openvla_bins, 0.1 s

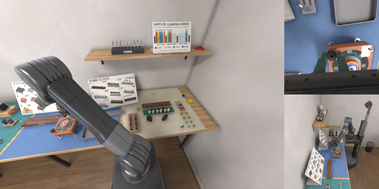R -530 164 736, 0 75 66, 13 65 -75, 25. Base. Head -9 41. Camera 723, 0 -75 -66

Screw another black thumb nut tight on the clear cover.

128 128 128 128 128 128 91 128 128 128 128 128
